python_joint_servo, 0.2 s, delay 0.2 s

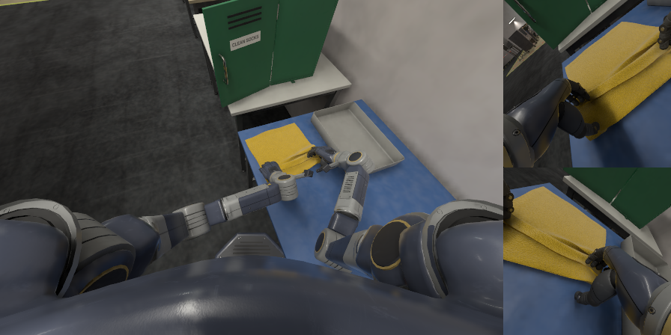R joints 33 11 -6 79 36 -67 -52, 487 -297 21, 3 11 -99, 94 33 7, 66, tips 15 9 124, 21 89 125, 4 90 125, -12 90 121, -28 88 109. L joints -27 24 -45 70 -24 -83 93, 419 -100 22, 9 -6 -99, -94 -33 -6, 54, tips 16 -12 124, 20 -80 125, 4 -82 125, -12 -80 122, -28 -81 109. Torso joints 673. Base. Head 0 62. Camera 96 -1 715, 47 0 -88, 0 -100 0
right.servo_j([0.577, 0.195, -0.102, 1.387, 0.625, -1.169, -0.909])
right.gripper.move(0.066)
right.move_thumb(0.015, 0.009, 0.124)
right.move_index(0.021, 0.089, 0.125)
right.move_middle(0.004, 0.090, 0.125)
right.move_ring(-0.012, 0.090, 0.121)
right.move_little(-0.028, 0.088, 0.109)
left.servo_j([-0.469, 0.422, -0.792, 1.218, -0.417, -1.445, 1.629])
left.gripper.move(0.054)
left.move_thumb(0.016, -0.012, 0.124)
left.move_index(0.020, -0.080, 0.125)
left.move_middle(0.004, -0.082, 0.125)
left.move_ring(-0.012, -0.080, 0.122)
left.move_little(-0.028, -0.081, 0.109)
torso.move(0.673)
base.move(0.000, 0.000, 0.000)
head.move(0.001, 1.082)

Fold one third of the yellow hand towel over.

right.servo_j([0.564, 0.215, -0.110, 1.368, 0.609, -1.165, -0.885])
right.gripper.move(0.077)
right.move_thumb(0.015, 0.002, 0.124)
right.move_index(0.021, 0.096, 0.125)
right.move_middle(0.003, 0.096, 0.125)
right.move_ring(-0.013, 0.097, 0.121)
right.move_little(-0.028, 0.092, 0.108)
left.servo_j([-0.458, 0.427, -0.785, 1.202, -0.407, -1.427, 1.615])
left.gripper.move(0.073)
left.move_thumb(0.015, -0.003, 0.124)
left.move_index(0.021, -0.091, 0.125)
left.move_middle(0.004, -0.091, 0.126)
left.move_ring(-0.012, -0.092, 0.122)
left.move_little(-0.027, -0.090, 0.109)
head.move(0.001, 1.080)
